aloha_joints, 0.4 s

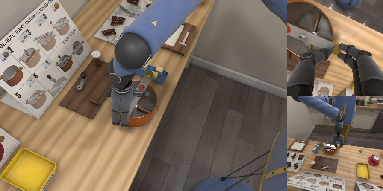R joints 113 10 -109 102 -70 19 67, 698 103 113, 0 0 -100, -41 91 0, 14, tips 0 -18 176, 15 20 177, -15 18 178. Torso joints 654. Camera 467 454 901, 22 -49 -84, -86 -50 7
[1.980, 0.178, -1.908, 1.785, -1.229, 0.332, 1.174, 0.09, 0.000, -0.018, 0.176, 0.015, 0.020, 0.177, -0.015, 0.018, 0.178, 0.654]

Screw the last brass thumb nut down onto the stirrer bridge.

[1.926, 0.188, -1.836, 1.772, -1.313, 0.303, 1.927, 0.00, 0.000, 0.001, 0.168, 0.015, 0.008, 0.173, -0.015, 0.004, 0.172, 0.655]
